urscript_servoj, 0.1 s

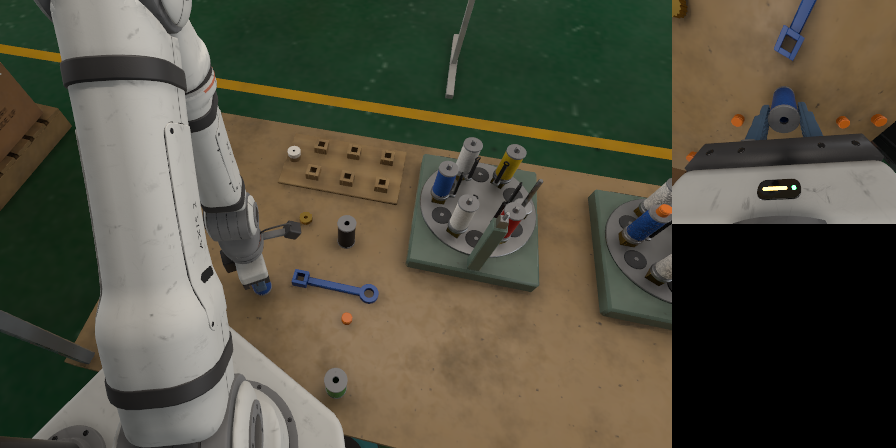R joints -42 41 142 0 -3 75, 288 206 861, 0 0 -100, -54 -84 0, 39. Torso joints 611. Base. Camera 129 -116 1605, 40 31 -86, 60 -80 -1
servoj([-0.7357, 0.7206, 2.4826, 0.0029, -0.0598, 1.3065])
rq_move(164)
set_torso([0.611])
set_base([0.000, 0.000, 0.0000])

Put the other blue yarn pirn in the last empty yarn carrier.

servoj([-0.7357, 0.6975, 2.4900, 0.0050, -0.0453, 1.3046])
rq_move(187)
set_base([0.000, 0.000, 0.0003])
